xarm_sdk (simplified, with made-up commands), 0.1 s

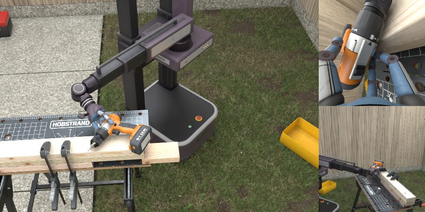R 255 -737 887, 95 -12 -28, -27 3 -96, 48, tips 0 -80 146, 7 4 146, -7 4 147. Camera 1116 -1351 2145, -46 51 -73, 75 66 -1
arm.set_servo_cartesian([255.5, -736.7, 886.9, -106.0, 0.0, -97.0])
arm.set_gripper_position(289)
arm.move_thumb(0.0, -79.5, 146.2)
arm.move_index(7.3, 3.9, 146.5)
arm.move_middle(-7.3, 4.4, 147.2)

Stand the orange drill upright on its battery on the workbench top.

arm.set_servo_cartesian([258.1, -746.3, 891.2, -104.9, -0.1, -97.0])
arm.set_gripper_position(286)
arm.move_thumb(0.0, -80.5, 146.6)
arm.move_index(6.6, 3.8, 146.1)
arm.move_middle(-6.5, 4.3, 146.6)
